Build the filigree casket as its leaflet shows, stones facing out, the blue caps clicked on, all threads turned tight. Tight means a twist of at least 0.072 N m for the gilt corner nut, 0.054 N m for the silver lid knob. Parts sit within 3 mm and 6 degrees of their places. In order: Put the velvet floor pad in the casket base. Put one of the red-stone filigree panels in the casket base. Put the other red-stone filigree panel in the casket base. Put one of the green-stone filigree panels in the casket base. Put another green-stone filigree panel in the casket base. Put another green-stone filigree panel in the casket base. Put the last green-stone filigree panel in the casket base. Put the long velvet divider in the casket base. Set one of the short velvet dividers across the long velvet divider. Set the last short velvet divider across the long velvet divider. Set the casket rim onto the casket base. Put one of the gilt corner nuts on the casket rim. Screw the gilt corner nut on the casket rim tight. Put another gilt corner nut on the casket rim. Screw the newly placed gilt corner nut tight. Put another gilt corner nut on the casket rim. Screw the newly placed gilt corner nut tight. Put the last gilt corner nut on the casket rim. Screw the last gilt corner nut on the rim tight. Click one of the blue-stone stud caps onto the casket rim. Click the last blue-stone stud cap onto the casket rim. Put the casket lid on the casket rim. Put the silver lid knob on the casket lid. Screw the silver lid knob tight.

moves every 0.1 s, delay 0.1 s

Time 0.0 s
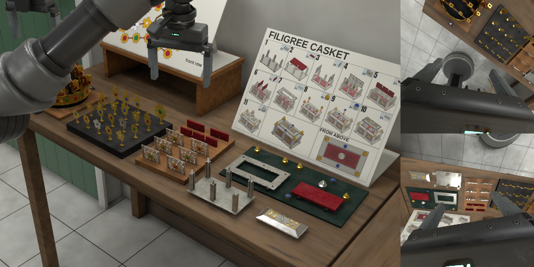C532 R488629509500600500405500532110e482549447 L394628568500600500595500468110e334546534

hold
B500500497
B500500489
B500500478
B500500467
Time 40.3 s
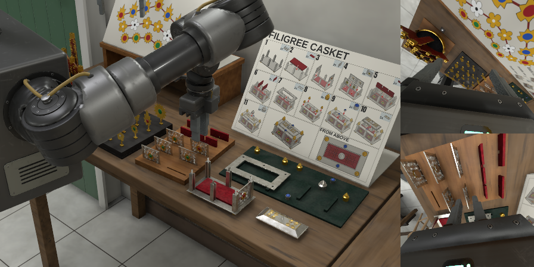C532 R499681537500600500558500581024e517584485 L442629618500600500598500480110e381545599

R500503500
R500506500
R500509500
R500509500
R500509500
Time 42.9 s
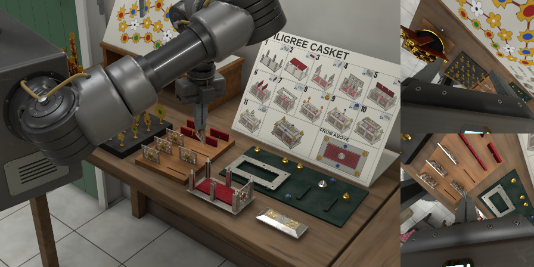C532 R499668524500600500596500528001e522576471 L442629618500600500598500480110e381545599

R500500470500545500500
R500500472500542500500
R500500475500538500500
R500500479500531501500
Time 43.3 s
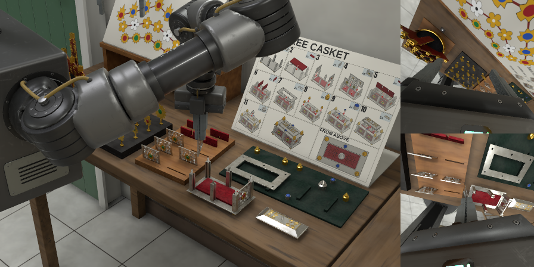C532 R499668512500600501594500467001e527577462 L442629618500600500598500480110e381545599

R500501483499525500500e503495487
R500503488499519500500e498489493
R499504492500513500500e498493496
R499504495500507500500
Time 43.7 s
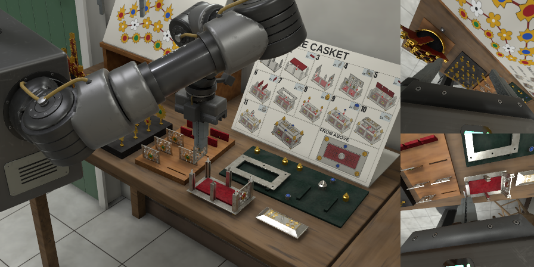C532 R499669506500600500580500440001e527575457 L442629618500600500598500480110e381545599

R500504497
R501503499499501500500
hold
R499500500500500500500
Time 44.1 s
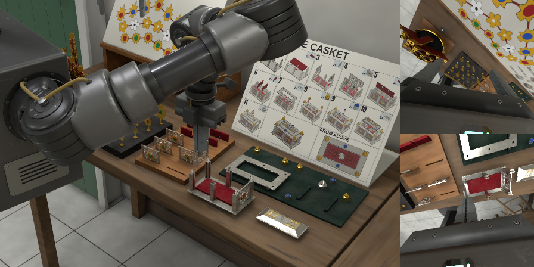C532 R499670506500600500579500438001e527576458 L443629618500600500598500480110e381545599

hold
hold
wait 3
R500501500
R501503500
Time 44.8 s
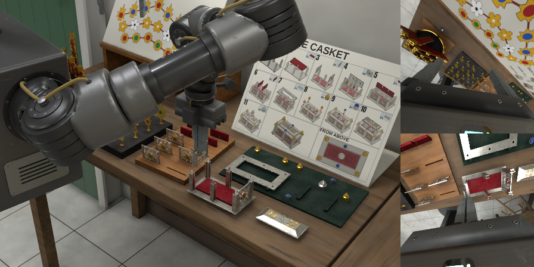C532 R499670506500600500579500439001e527576458 L442629618500600500598500480110e381545599

R501504500
R500505500
R500505500
R500505500
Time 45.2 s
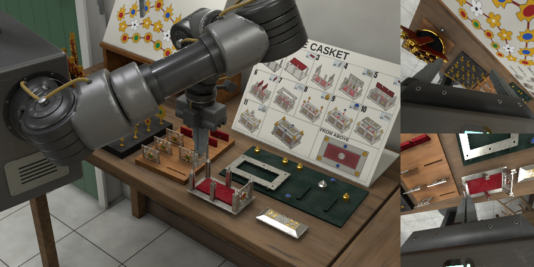C532 R499673506500600500579500439001e528578458 L442629618500600500598500480110e381545599

R500505500
R500505500
R500505500
R500505500
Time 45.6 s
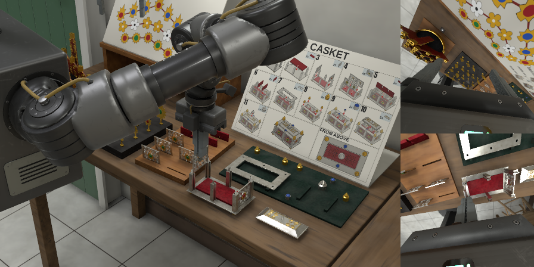C532 R499675506500600500579500439001e528579459 L442629618500600500598500480110e381545599

R500505500
R500505500
R500506500
R500506500
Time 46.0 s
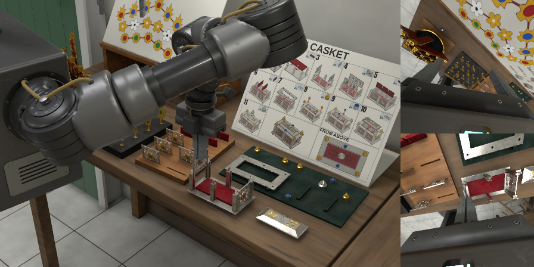C532 R499677506500600500579500439001e529581460 L442629618500600500598500480110e381545599

R500505500
R500505500
R500505500
R500505500
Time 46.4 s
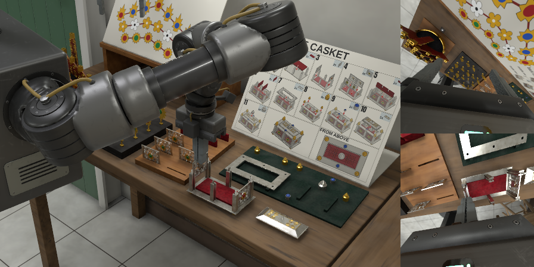C532 R499679506500600500579500439001e529583460 L442629618500600500598500480110e381545599

R500505500
R500505500
R500505500
R500505500
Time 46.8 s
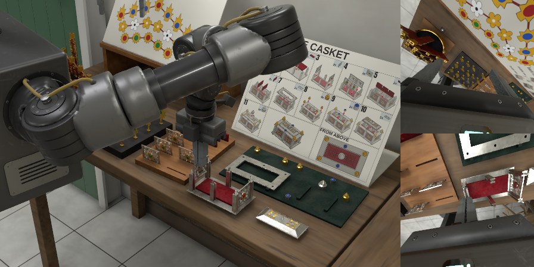C532 R499682506500600500579500439001e529585461 L442629618500600500598500480110e381545599

R500505500
R500505500
R500505500
R500505500
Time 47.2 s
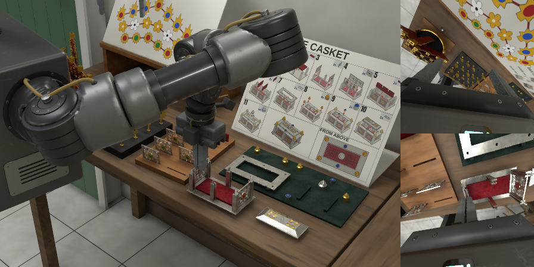C532 R499684506500600500579500439001e530587461 L442629618500600500598500480110e381545599

R500505500
R500505500
R500504500500500500515
hold
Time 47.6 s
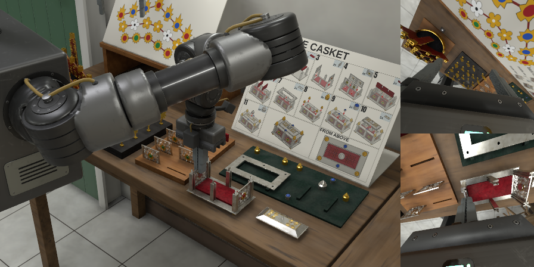C532 R499686506500600500579500439001e530588462 L442629618500600500598500480110e381545599

hold
hold
hold
hold
hold
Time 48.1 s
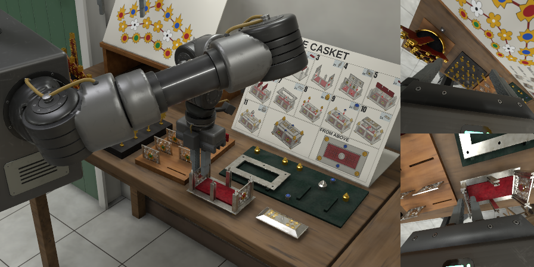C532 R499686506500600500579500439016e530588462 L442629618500600500598500480110e381545599

hold
R500496500
R500491500500500500508
R500486501500502500500
R499484502500505500500e496486499
R498488504500509500500e496489502
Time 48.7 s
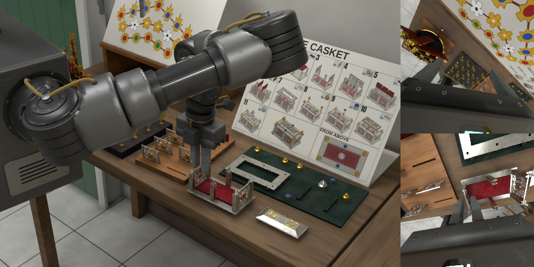C532 R499681506500600500577500436024e529584461 L442629618500600500598500480110e381545599

R497493507500514500500e497494505
R497497510500521500500e497499508
R496499513500526500500e496501512
R494501516500532500500e495502515
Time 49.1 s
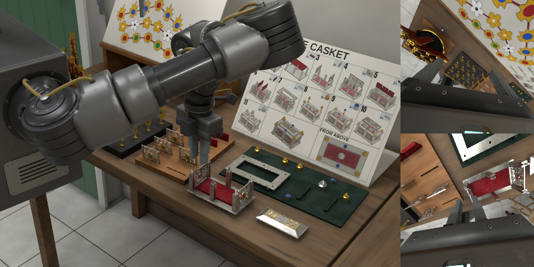C532 R498679510500600500555500417024e528583464 L442629618500600500598500480110e381545599

R493500518500538500500
R493500520500542500500
R493500521500544500500
R493500519500541500500
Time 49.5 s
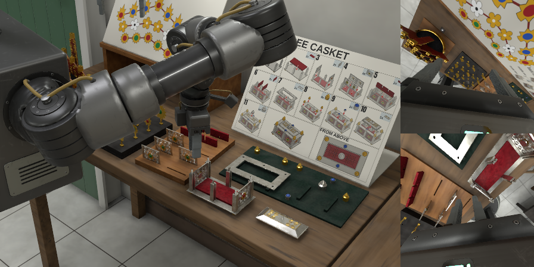C532 R495679518500600500498500400024e525585472 L442629618500600500598500480110e381545599

R493500517500537500500e494503515
R494500514500531500500e494501513
R496500512501524500500
R497502509501518500500
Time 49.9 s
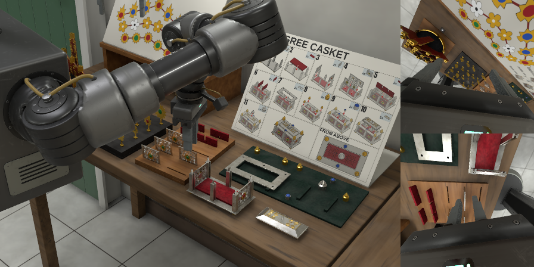C532 R492679524500600500457499410024e523586478 L442629618500600500598500480110e381545599

R498505506500513500500
R499505503500508500500
R499504501
hold
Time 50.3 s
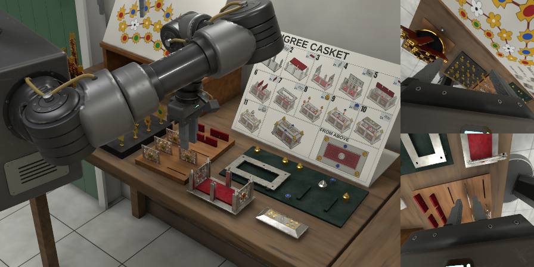C532 R492681527500600500442500419024e522589479 L442629618500600500598500480110e381545599

R500501500
hold
hold
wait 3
R499503500
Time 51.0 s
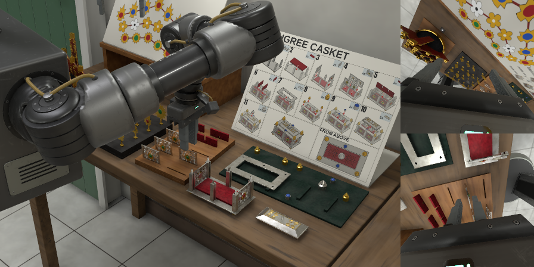C532 R492681527500600500442500419024e522589479 L442629618500600500598500480110e381545599

R499506500
R499509500
R500509500
R500508500
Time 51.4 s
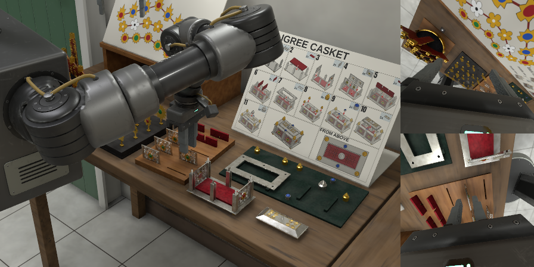C532 R491685527500600500442500419024e522591480 L442629618500600500598500480110e381545599

R500507500
hold
R500502499
hold
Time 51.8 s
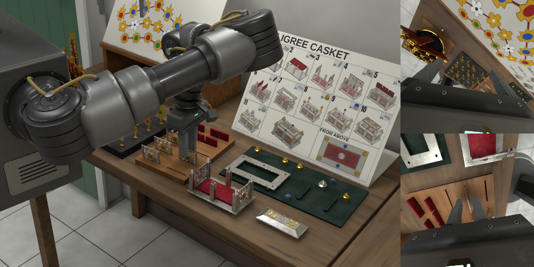C532 R491687527500600500442500418024e523593481 L442629618500600500598500480110e381545599

R500500499500500500476
hold
hold
hold
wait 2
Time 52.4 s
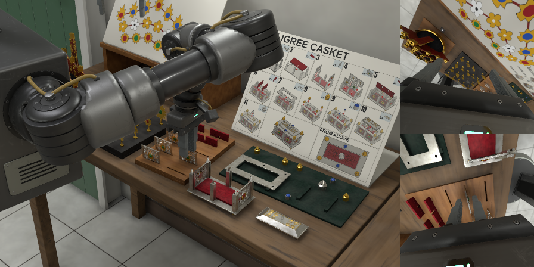C532 R491687527500600500442500418015e523593480 L442629618500600500598500480110e381545599

hold
hold
hold
hold
R500495500
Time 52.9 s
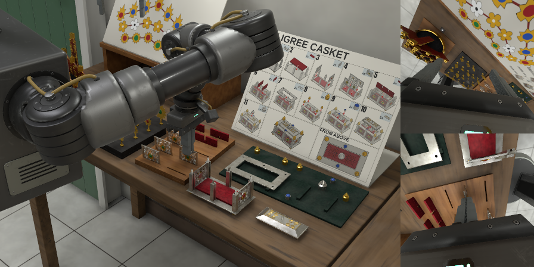C532 R491687527500600500442500419001e523593480 L442629618500600500598500480110e381545599

R500488500
R501477497
R502468493500501500500e497467488
R504465486e495459483
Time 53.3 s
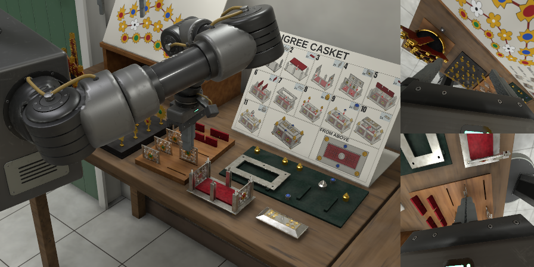C532 R492678525500600500442500419001e522585478 L443629618500600500598500480110e381545599

R505469480
R507479472500501500500
R510489466
R511496462500502501500
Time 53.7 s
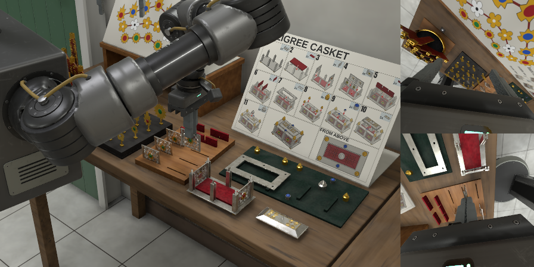C532 R494669516500600501441501419001e524576465 L442629618500600500598500480110e381545599

R511499462
R510500465499501500500
R508500470499501500500
R506502478e504499479
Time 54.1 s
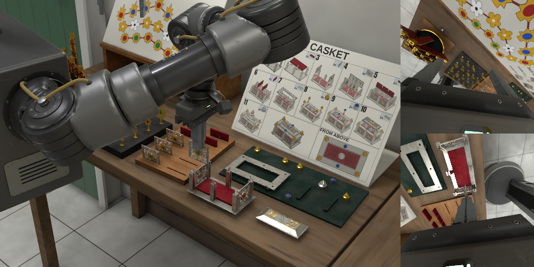C532 R499668501500600501439500421001e529576451 L442628618500600500598500480110e381545599

R504504485
R502505491
R501505496
hold
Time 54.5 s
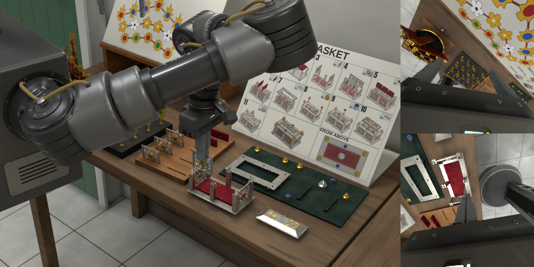C532 R500670495499600500439500421001e530577447 L442629618500600500598500480110e381545599

R500501500
hold
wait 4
R500501500
R500503500500501500500
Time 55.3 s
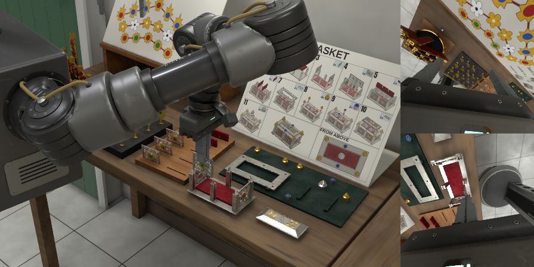C532 R500670495499600500439500421001e530578447 L442629618500600500598500480110e381545599

R500504500
R500505500
R500505501
R500505501
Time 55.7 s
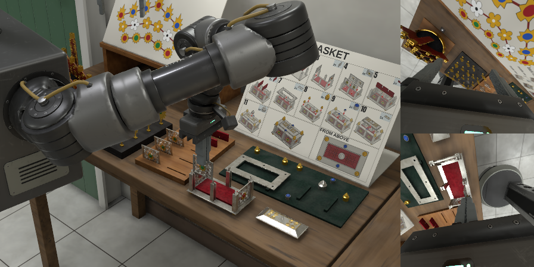C532 R500673495499600500438500421001e531579448 L442629618500600500598500480110e381545599

R500505500
R499505499
R499505499
R500505500
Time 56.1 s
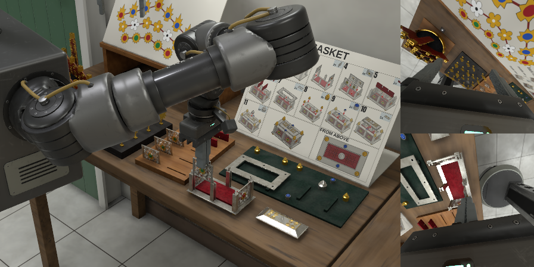C532 R500675495499600500438500421001e531581448 L442629618500600500598500480110e381545599

R500505500
R500505500
R500505500
R500506500
